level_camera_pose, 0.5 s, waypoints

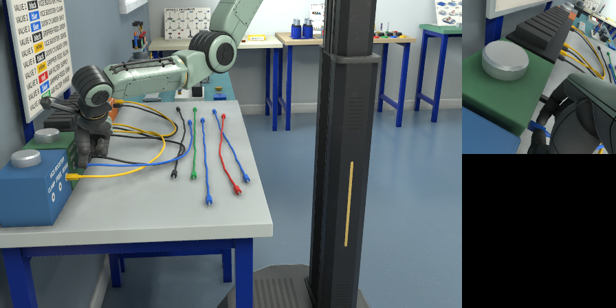R -374 458 1156, -20 98 -8, -6 7 100, 0, tips 22 42 129, 24 68 132, 8 54 75, -14 51 67. Base. Camera 1357, 0 35 94, 100 1 0
R406614539480598492494507600000t500500500i500500500m500500500r500500500 B500500500

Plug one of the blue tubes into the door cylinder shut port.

R406615539t500502499i501497499m500501499r500501498
